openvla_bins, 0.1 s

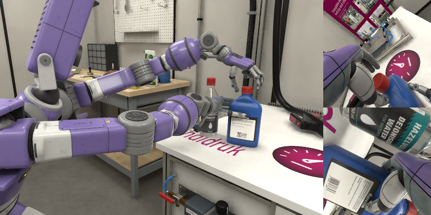R 304 18 945, 98 20 -4, 9 -26 96, 56, tips 15 8 124, 21 79 126, 4 79 125, -12 78 122. L 315 -74 910, 31 91 27, -78 8 62, 62, tips 15 -8 124, 23 -85 125, 7 -85 125, -10 -40 66. Camera 393, 0 -96 -26

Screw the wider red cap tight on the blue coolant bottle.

128 128 128 128 128 128 110 127 120 130 128 131 128 128 131 129 128 129 128 127 125 128 126 121 126 165 128 128 128 128 128 128 128 128 128 128 128 128
